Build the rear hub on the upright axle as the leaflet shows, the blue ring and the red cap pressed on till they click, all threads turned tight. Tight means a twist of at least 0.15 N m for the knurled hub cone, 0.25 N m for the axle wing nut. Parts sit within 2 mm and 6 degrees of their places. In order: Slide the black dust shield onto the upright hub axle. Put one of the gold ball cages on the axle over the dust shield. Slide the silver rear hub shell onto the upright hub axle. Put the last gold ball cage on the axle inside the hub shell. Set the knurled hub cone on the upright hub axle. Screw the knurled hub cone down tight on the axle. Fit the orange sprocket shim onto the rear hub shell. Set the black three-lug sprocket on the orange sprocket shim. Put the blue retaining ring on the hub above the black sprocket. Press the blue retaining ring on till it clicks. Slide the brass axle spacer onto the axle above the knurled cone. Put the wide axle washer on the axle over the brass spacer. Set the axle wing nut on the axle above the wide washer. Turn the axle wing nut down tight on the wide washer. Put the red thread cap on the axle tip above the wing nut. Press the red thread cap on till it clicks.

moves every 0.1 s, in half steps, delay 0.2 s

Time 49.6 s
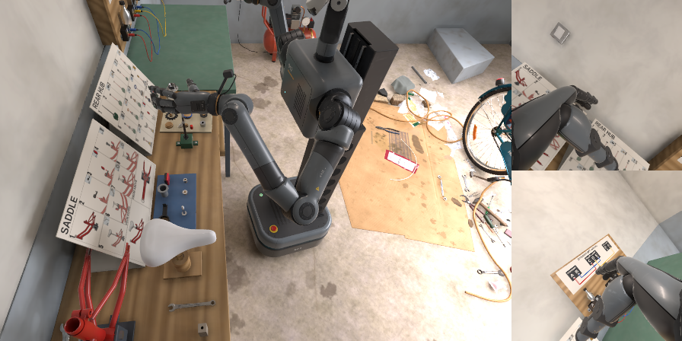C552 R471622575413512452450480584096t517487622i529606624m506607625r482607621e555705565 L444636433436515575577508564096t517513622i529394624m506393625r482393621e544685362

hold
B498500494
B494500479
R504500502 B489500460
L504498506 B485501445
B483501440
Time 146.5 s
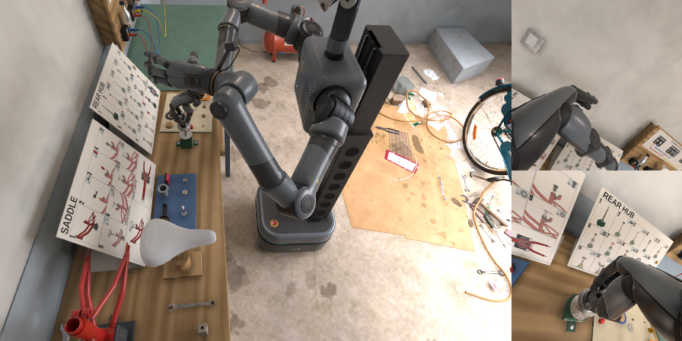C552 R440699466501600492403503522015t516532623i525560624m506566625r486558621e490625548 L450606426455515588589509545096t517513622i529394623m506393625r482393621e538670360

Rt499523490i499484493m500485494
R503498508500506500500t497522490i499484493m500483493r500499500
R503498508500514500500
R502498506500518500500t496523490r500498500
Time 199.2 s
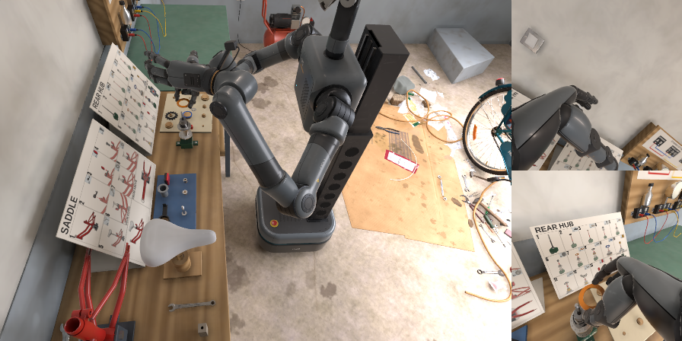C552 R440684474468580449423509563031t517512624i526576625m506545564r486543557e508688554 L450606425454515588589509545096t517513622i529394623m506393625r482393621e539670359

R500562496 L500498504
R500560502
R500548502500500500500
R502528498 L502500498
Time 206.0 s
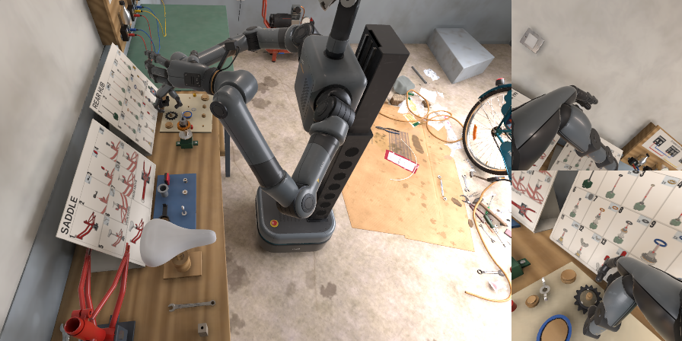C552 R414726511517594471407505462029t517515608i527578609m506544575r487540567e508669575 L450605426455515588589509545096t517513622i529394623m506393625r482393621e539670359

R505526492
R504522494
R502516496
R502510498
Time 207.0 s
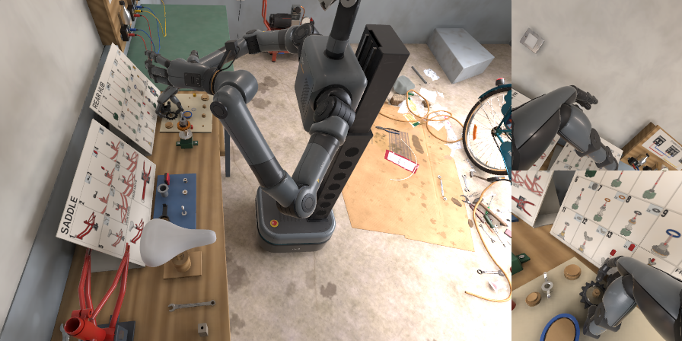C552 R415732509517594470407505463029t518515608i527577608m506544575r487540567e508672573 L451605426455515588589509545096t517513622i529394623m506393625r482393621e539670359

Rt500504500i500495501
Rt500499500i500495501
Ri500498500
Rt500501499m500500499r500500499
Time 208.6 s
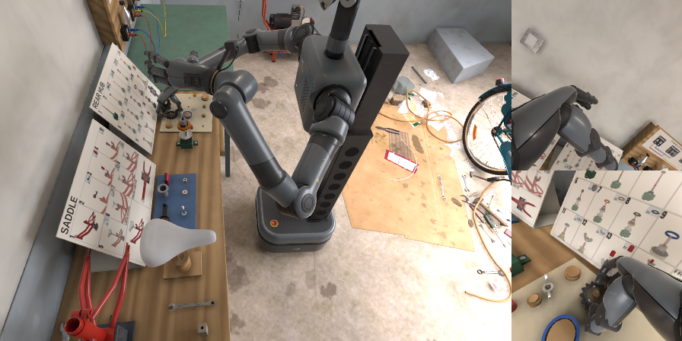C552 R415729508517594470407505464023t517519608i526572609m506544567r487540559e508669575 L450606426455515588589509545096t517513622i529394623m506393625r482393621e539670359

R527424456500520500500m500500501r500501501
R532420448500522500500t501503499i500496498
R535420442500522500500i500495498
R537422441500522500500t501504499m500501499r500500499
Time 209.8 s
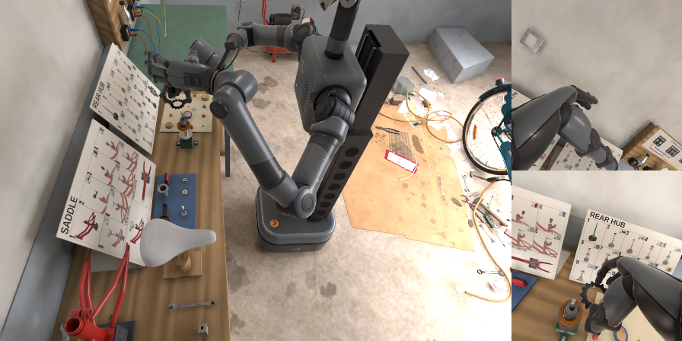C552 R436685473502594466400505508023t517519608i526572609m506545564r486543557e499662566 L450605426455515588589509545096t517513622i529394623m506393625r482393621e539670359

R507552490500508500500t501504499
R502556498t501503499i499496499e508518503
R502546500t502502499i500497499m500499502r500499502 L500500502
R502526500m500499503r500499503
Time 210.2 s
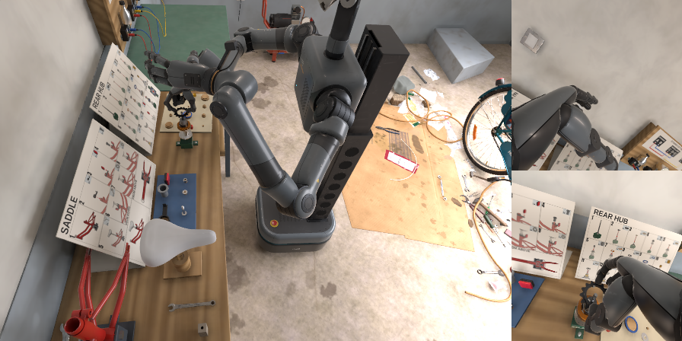C552 R439692468499594466401505516023t517519608i526572609m506545564r486543557e499666563 L450605426455515588589509545096t517513622i529394623m506393625r482393621e539670359

Rt501502499m500499503r500499503
Rm500500502
hold
hold
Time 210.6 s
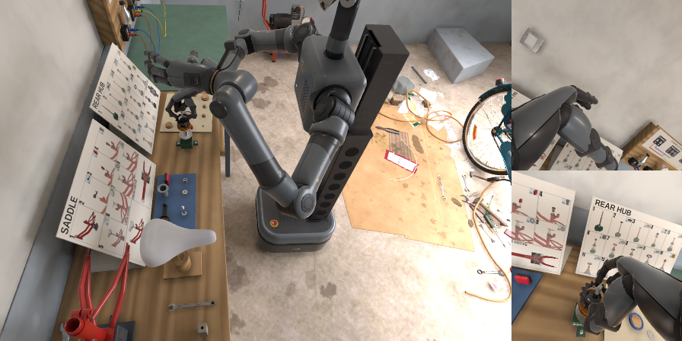C552 R439697468499594466401505516023t518519608i526573609m506544567r487542560e500668564 L450606426455515588589509545096t517513622i529394623m506393625r482393621e538670359

R500500500
R500504500
R500510500
R500514502
R500516502
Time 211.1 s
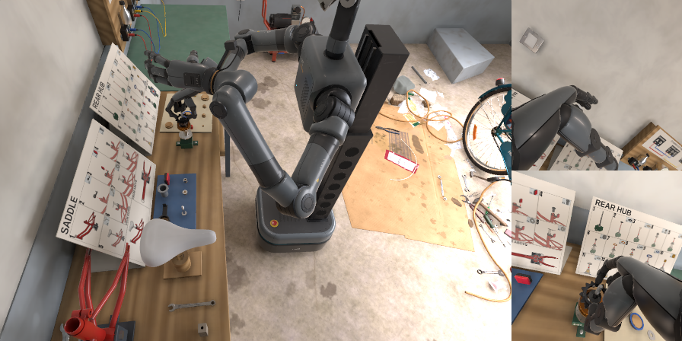C552 R439698468499594466401505516023t518519608i526573609m506544567r487542560e500668564 L450606426455515588589509545096t517513622i529394623m506393625r482393621e538670359

R500514500
R500508500
R500502500
hold
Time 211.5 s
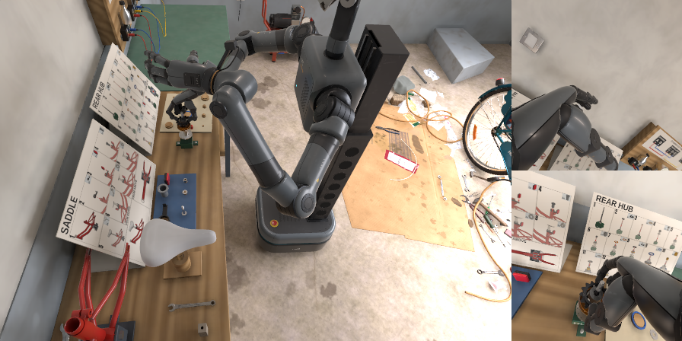C552 R439701468499594466401505516023t518519608i526573609m506544567r487542560e500669564 L450606426455515588589509545096t517513622i529394623m506393625r482393621e538670359

hold
R498502502497506486500
R496504502496510476500
R496504500495508482500m500500501r500500501
R498504500
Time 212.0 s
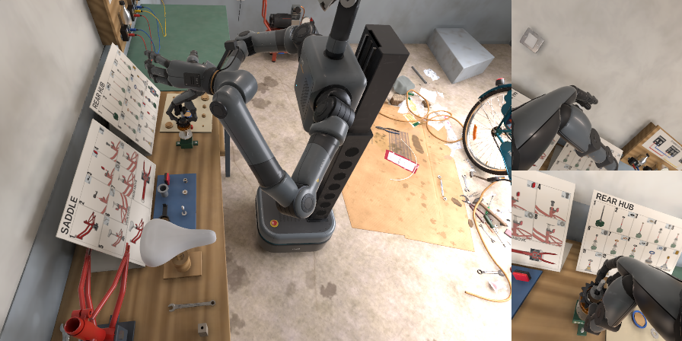C552 R439701468505593465402512518023t518519608i526573609m506544567r487542560e500669562 L450605426455515588589509545096t517513622i529394623m506393625r482393621e538670359

R502502500500500498500
R504500500
hold
R504500500500500502500
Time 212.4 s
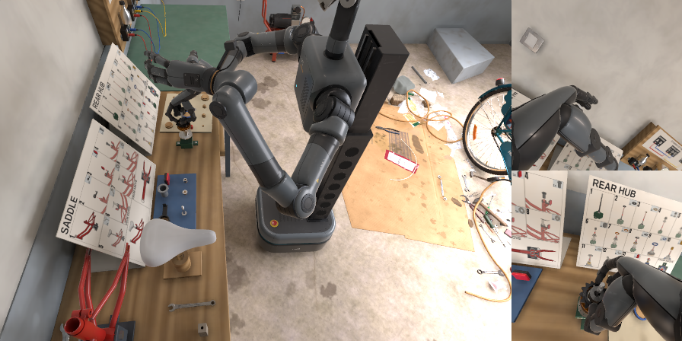C552 R439702468509593463404518520023t518519608i526573609m506544568r487542561e499669562 L450606426455515588589509545096t517513622i529394623m506393625r482393621e539670359

R504500500502500506500
R504502498501500508500
R504502500503500512500t500501500
R504502500503500512500
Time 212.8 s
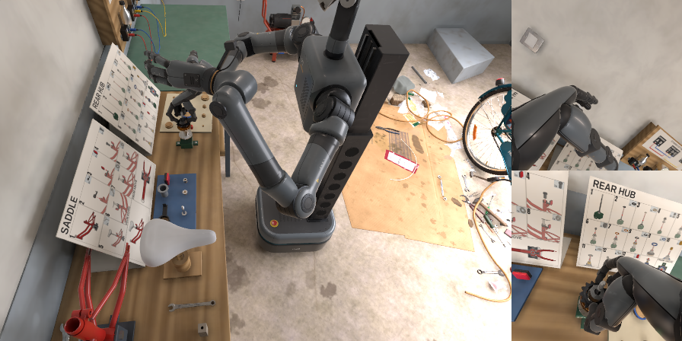C552 R439702468507593464403515520023t518519608i526573609m506544568r487542561e500670562 L450606426455515588589509545096t517513622i529394623m506393625r482393621e538670359

R502504500503500510500i500495498
R502504500501500508500t500502499m500500499r500500499
hold
Ri500496499
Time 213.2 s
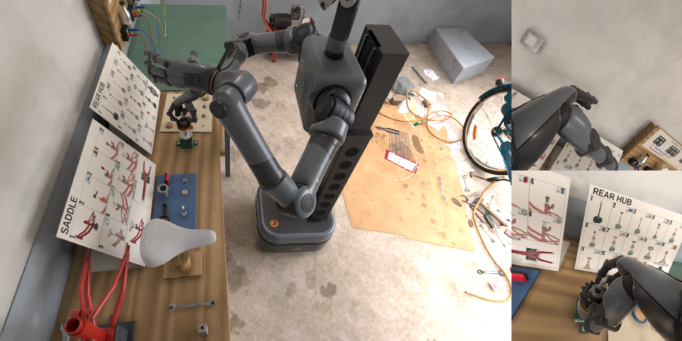C552 R439703468499594466402506521023t518519608i526572609m506544568r487542561e501671563 L450606426455515588589509545096t517513622i529394623m506393625r482393621e538670359

R500500500
Rt500503499i500495498m500500499r500500499
R500498500500498500500t500501500i500496499
R500496500500496500500m500499500r500500501
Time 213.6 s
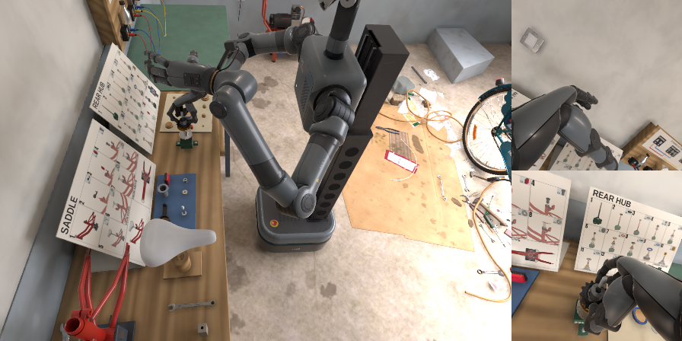C552 R439703468498594466402506521023t517519608i526573609m506544567r487542560e501671563 L450606426455515588589509545096t517513622i529394623m506393625r482393621e539670359

R500494500500496500500m500500501
R500494500500496500500
hold
R502500500
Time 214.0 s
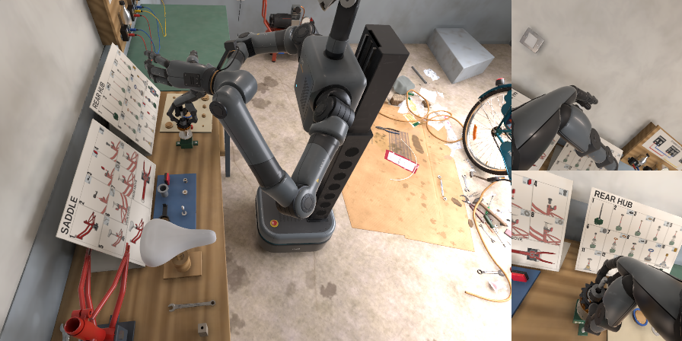C552 R439703468499594466402506518023t517519608i526572609m506544567r487542560e501671563 L450606426455515588589509545096t517513622i529394623m506393625r482393621e538670359

hold
R502502500
R500504500
hold
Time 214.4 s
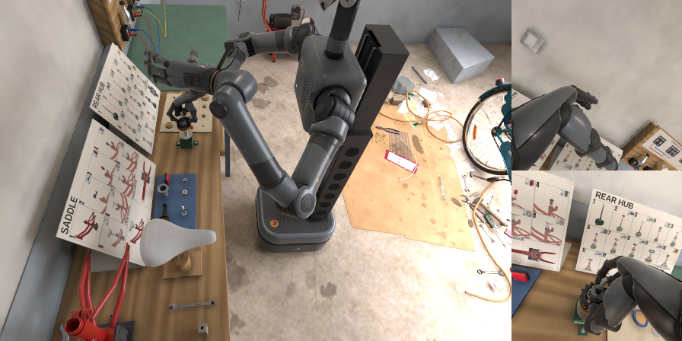C552 R439703468499594466402506517023t517519608i526572609m506544568r487542561e501671563 L450606426455515588589509545096t517513622i529394623m506393625r482393621e538670359

R502504502
hold
hold
Ri500497499
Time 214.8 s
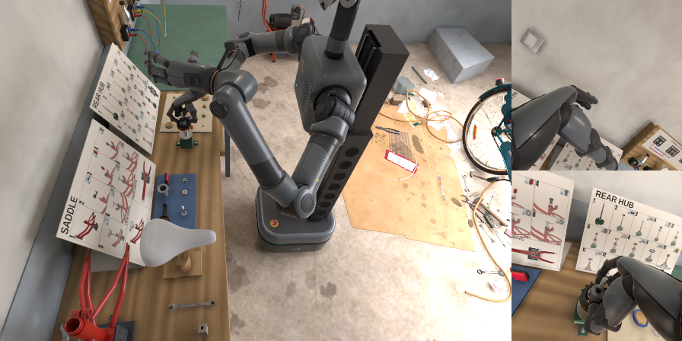C552 R439704468499594466402506517023t517519608i526572609m506544568r487542561e501671563 L450606426455515588589509545096t517513622i529394623m506393625r482393621e538670359

Rm500500501
Rt501503499i500496498
R500502500500500502500t501502499m500500499r500500499
R500504500i500497499m500500499
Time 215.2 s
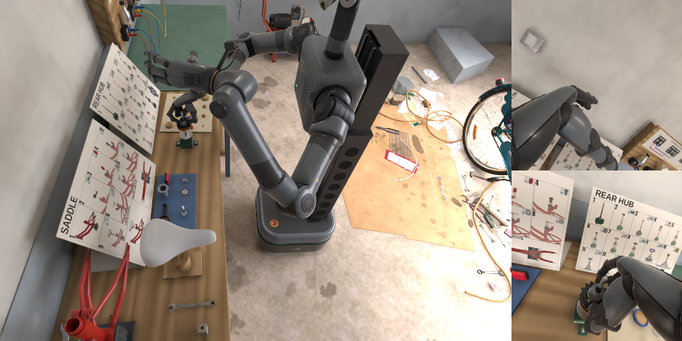C552 R439704468499594466402506517023t517519608i526572609m506544568r487542561e501671563 L450606426455515588589509545096t517513622i529394623m506393625r482393621e538670359

Rt500502499r500499500
Rm500500501
Rr500500501
hold
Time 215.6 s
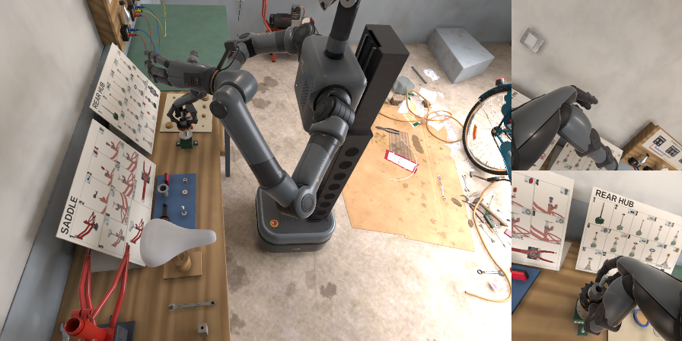C552 R439704468499594466402505517023t517519608i526572609m506544568r487541560e501671563 L450606426455515588589509545096t517513622i529394623m506393625r482393621e539670359

Ri500498499
Rt500501500i500499500
R500498502t500499500i500501500r500499500
Rt500498500
R502496502t500497500i500503500
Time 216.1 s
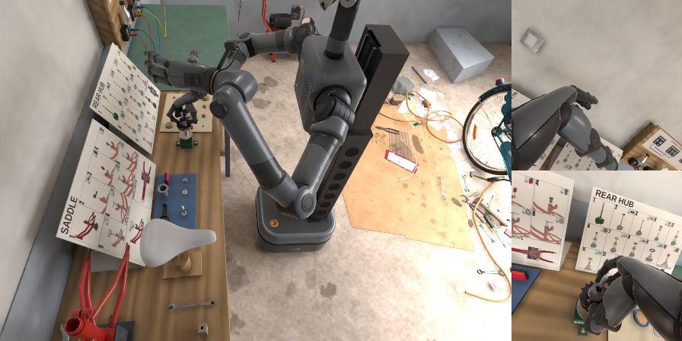C552 R439704468499594466402505517023t517519608i526573609m506544568r487541561e501671564 L450606426455515588589509545096t517513622i529394623m506393625r482393621e539670359

R503496514498502500500t500496501i500506501m500500503r500500503
R504498528498504502500m500499505r500500504e512494525
R505504544496510502500t500498500r500500504e523496540
R504510558492518501500m500500503r500500503
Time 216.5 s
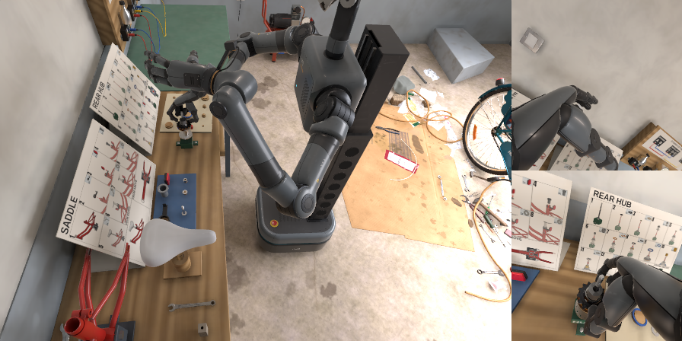C552 R439703471497594465402504519030t517515609i527578610m506544571r487541563e503671566 L450606426455515588589509545096t517513622i529394623m506393625r482393621e539670359

R501518570488524503500m500500502
R498524574488524503500
R500518548494516502500m500500501
R501506516498506502500
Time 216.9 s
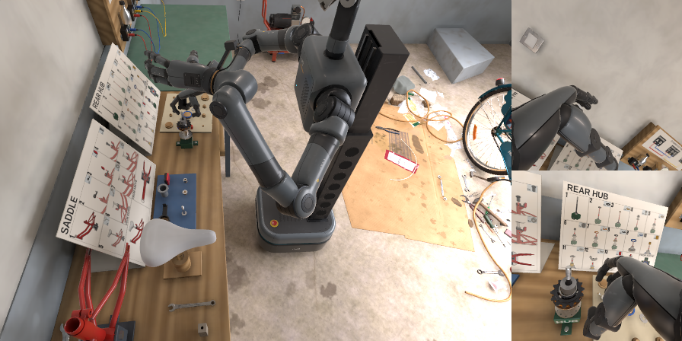C552 R439707485490591459406505533031t517514608i527579610m506544574r487541566e511673576 L450606426455515588589509545096t517513622i529394623m506393625r482393621e539670359

R500500500
hold
hold
hold
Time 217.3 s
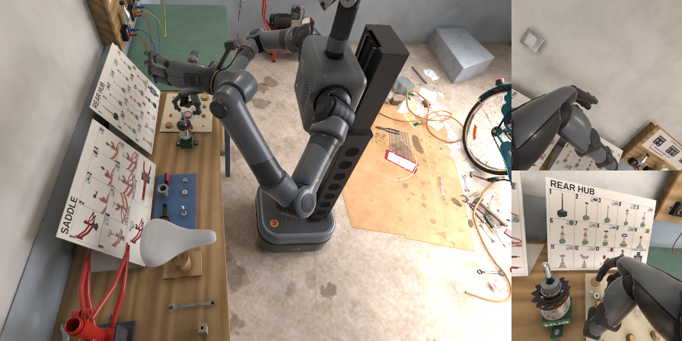C552 R439708487488590458407504536031t517514608i527579610m506544575r487541566e513673578 L450606426455515588589509545096t517513622i529394623m506393625r482393621e539670359

Rt500500501i500501501
Rt500496507i500506509
Rt500487513i501516514 L500500498
Rt500478513i502521512
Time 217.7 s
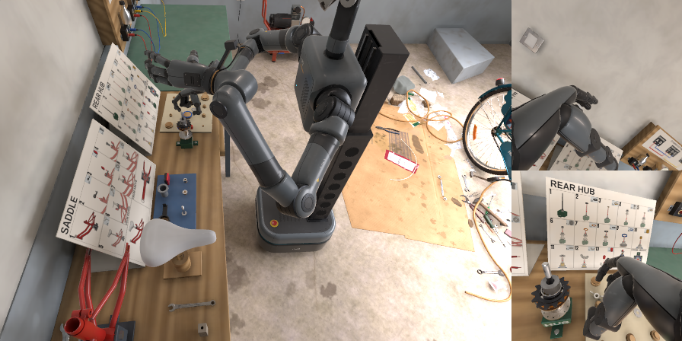C552 R439708487488590458407504536033t517513610i527581613m506544575r487541566e513673578 L450606426455515588589509545096t517513622i529394623m506393625r482393621e539670359

Rt500479507i501516505
hold
Rt500494498i500503499
hold
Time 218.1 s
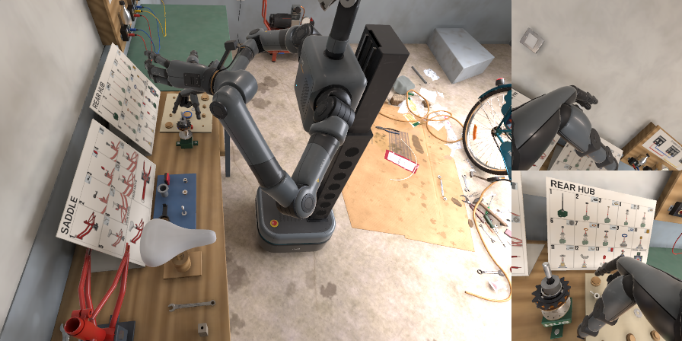C552 R439707487488590458407504536067t517490623i529603625m506544575r487541566e513673578 L450606426455515588589509545096t517513622i529394623m506393625r482393621e539670359

hold
R505498514498502500500t500509502i500498501
R510498531498506500500t500515502i499493500
R508506547494512502500t500518501i499489500e530492532
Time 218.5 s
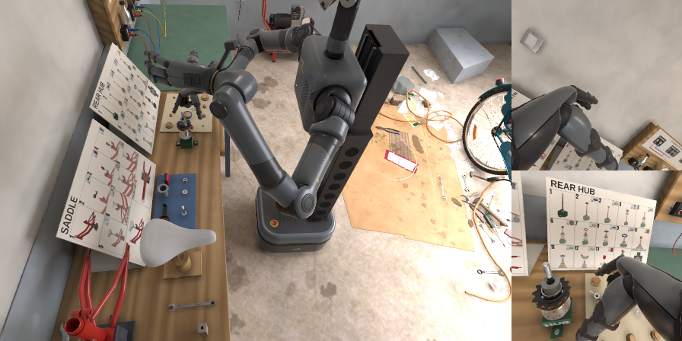C552 R440707488488590458407504536068t517489622i529602625m506544575r487541566e514673579 L450606425455515588589509545096t517513622i529394623m506393625r482393621e539670359

R502516558490518501500t500513500i499489499
R495528568488524503500t500506500i499489500
R489538569488528503500t500506500i499494500
R485544563490526503500i499494500
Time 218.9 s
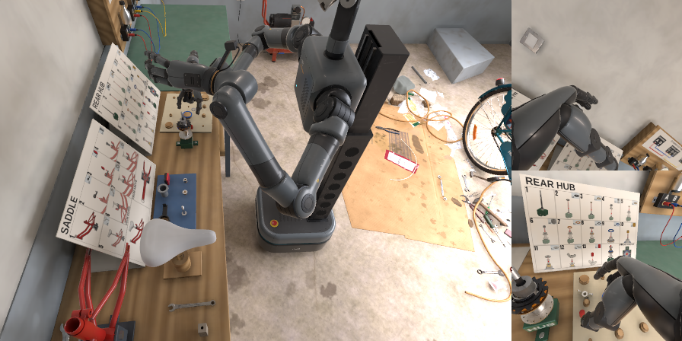C552 R440710500481587454412506548043t517507623i527588625m506544575r487541566e522673586 L450606426455515588589509545096t517513622i529394623m506393625r482393621e538670359

R484544553490522503500t500504500i500498500
R487540541492520503500t500511500i499490500m500500498r500500499e524512506
R490532527494516502500t500501500i500497500m500501500r500500501
R495518514t500508499i499489499m500500498r500500499
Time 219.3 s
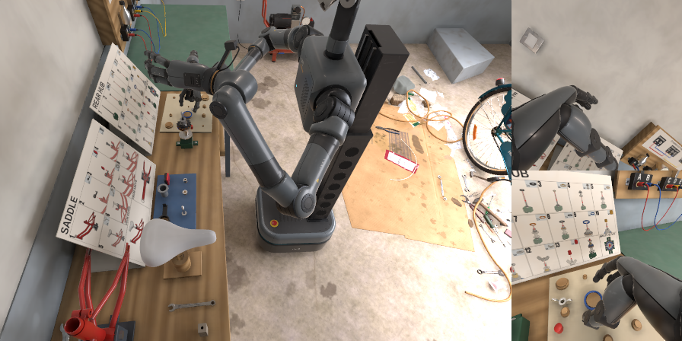C552 R436719512471583452422509562033t517513624i527582625m506544575r487541566e529676589 L450606426455515588589509545096t517513622i529394623m506393625r482393621e539670359

Rt500495500i500503500m500500501r500500501
R500500500
hold
hold
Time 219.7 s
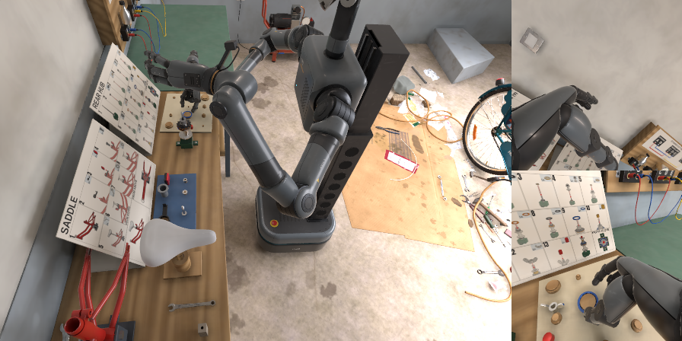C552 R435722513470582452424509564031t517514623i526579625m506544574r487540567e530677588 L450606426455515588589509545096t517513622i529394623m506393625r482393621e539670359

R500506500
R498516496498500502500
R496524494
R495526492
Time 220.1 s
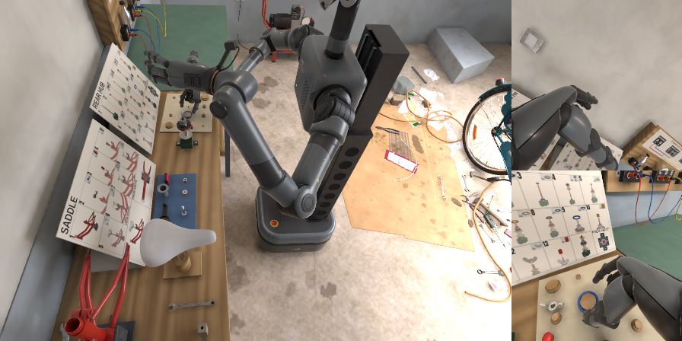C552 R435723513469582452424509564034t517511624i527581625m506544575r487541567e530678588 L450606426455515588589509545096t517513622i529394623m506393625r482393621e539670359

R495522492
R496518494
R498512496
hold
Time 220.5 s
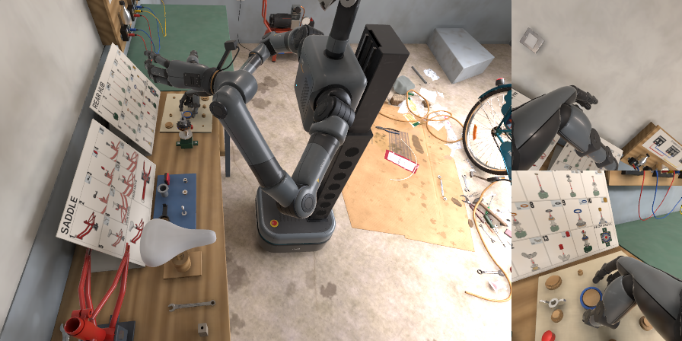C552 R434728512469582451424509564034t517511624i527581625m506544575r487541567e529681586 L450606426455515588589509545096t517513622i529394623m506393625r482393621e539670359

hold
Rt500502500i500499500
Rt500506500i499495500
hold
Ri500495500
Rt500503500i499495500
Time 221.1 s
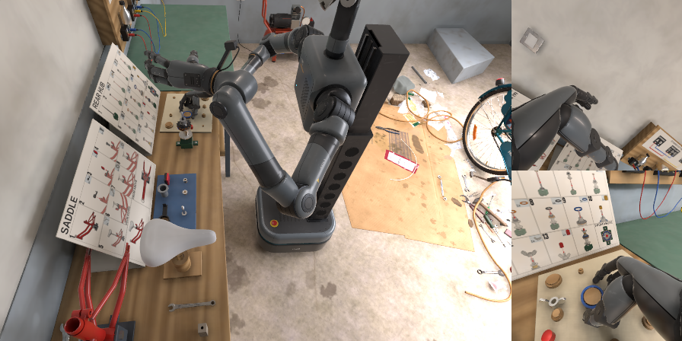C552 R434729511469581451424509564030t517515624i526578625m506544575r487541567e529681585 L450606426455515588589509545096t517513622i529394623m506393625r482393621e539670359

Rt500503500i499495500
Rt500499500i500499500
Rt501504499i500496499m500500499r500500499
Rt501508499i500493499m500500497r500500497
Rt501509499
Rt500509499i499491498m500500497r500500497
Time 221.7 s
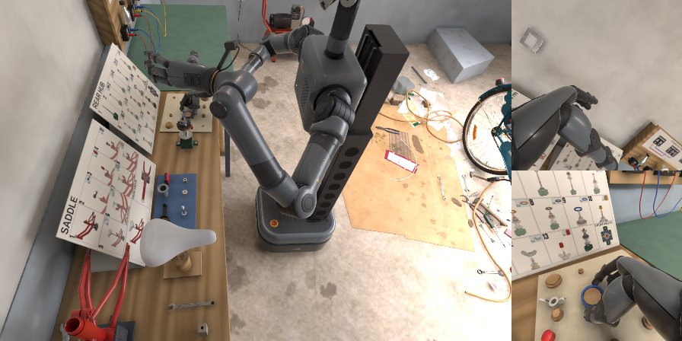C552 R434729511469581451424509564025t517517623i526574625m506544574r487541566e529681585 L450606426455515588589509545096t517513622i529394623m506393625r482393621e539670359

Rm500500497r500500497
Rt501509499m500500497r500500497
Rm500500497r500500497
R500490500
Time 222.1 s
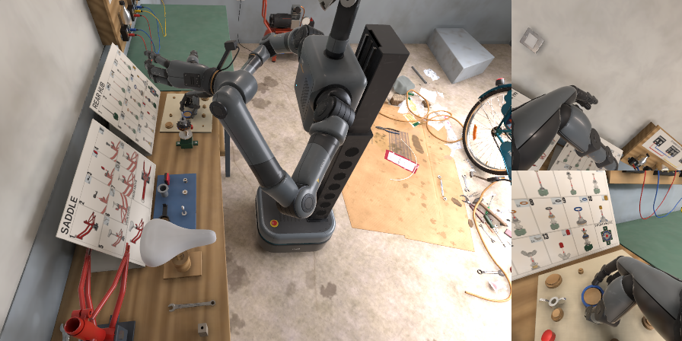C552 R434729511469581451424509564024t516518623i526573625m506544570r487541562e529681585 L450606426455515588589509545096t517513622i529394623m506393625r482393621e539670359

R500472500t502509499m500500497r500501497
R500452494e489478509
R501436484500496500500e481474507
R502424468500494500500m500500497r500501498e476476500
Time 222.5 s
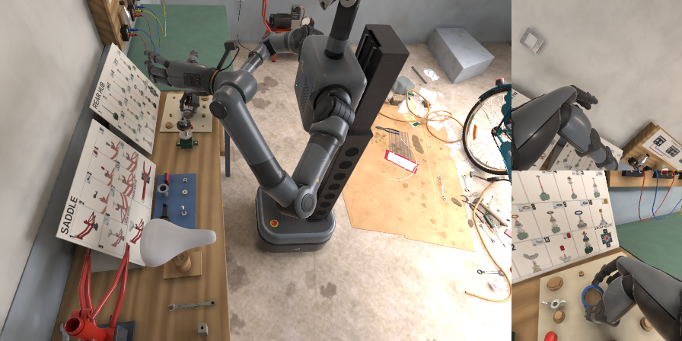C552 R434723511469581451424509564024t516518623i526573625m506544566r487541558e528679586 L450606426455515588589509545096t517513622i529394623m506393625r482393621e539670359

R506416452500492500500e467480489
R507412438500492500500e458484479
R507416430500492500500e450488468
R508420422500490500500e445490460
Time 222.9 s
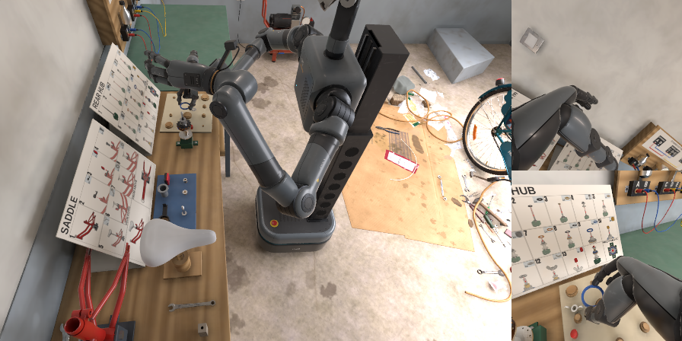C552 R435706501471581449420509560024t516518623i526573625m506544564r486542557e522675584 L450606426455515588589509545096t517513622i529394623m506393625r482393621e539670359

R510426419500490500500e443490454
R511434415500492500500e442490443
R511444411500492500500e443490435
R510466419500492500500
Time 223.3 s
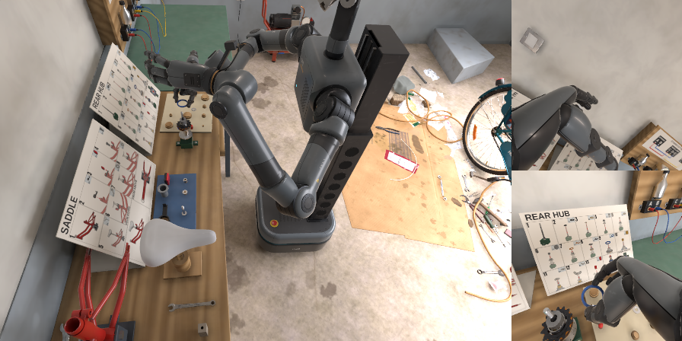C552 R438690484475581448417509554024t516518623i526573625m506544563r486542557e510673575 L450606426454515588589509545096t517513622i529394623m506393625r482393621e539670359

R509494438500494500500
R505524464500496500500
R503552486
R500562498
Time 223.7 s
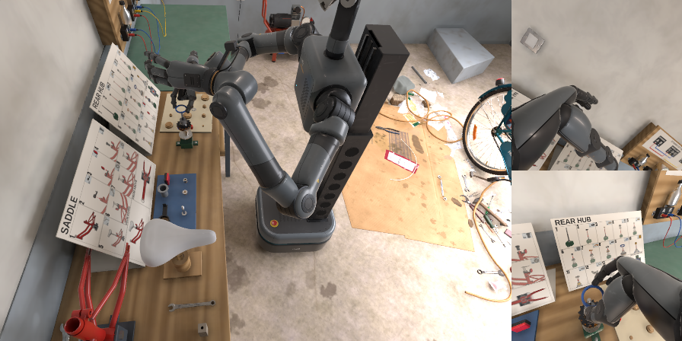C552 R439688470477582447414509551024t516518623i526573625m506544563r486542556e503673565 L450606425454515588589509545096t517513622i529394623m506393625r482393621e539670359

R500556500e513516507
R502538500
R500516500
hold
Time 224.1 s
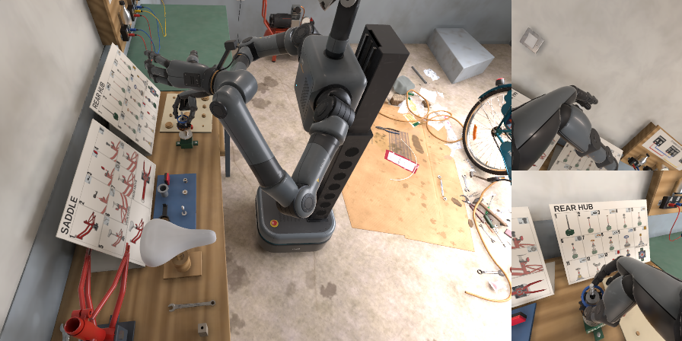C552 R439699470477582447414509551024t516518623i526573625m506544563r486542556e505677565 L450606426455515588589509545096t517513622i529394623m506393625r482393621e539670359

hold
R500500500498498498500
R498504502491500485500
R496508502486500475500
R498506502489500481500
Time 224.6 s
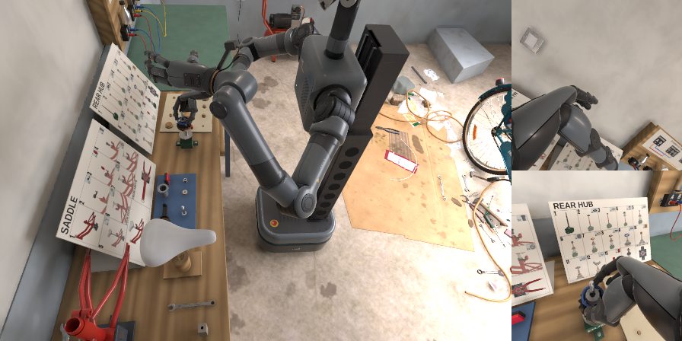C552 R439700470479581446414511550024t516518623i526573625m506544563r486542556e506677565 L450606426455515588589509545096t517513622i529394623m506393625r482393621e539670359

R500504502t503509499m500501500
R502504500
R502502498
R502500496
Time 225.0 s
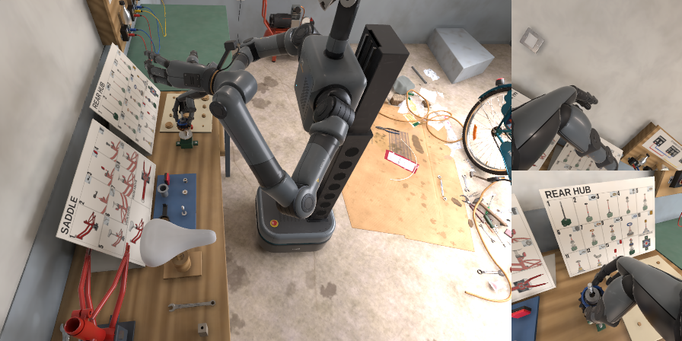C552 R439701470488579441416524549024t517518623i526573625m506545563r486542556e506678566 L450606426455515588589509545096t517513622i529394623m506393625r482393621e539670359

R504500496
R504500498504500504500
R504502498505500508500
R504502498507498511500
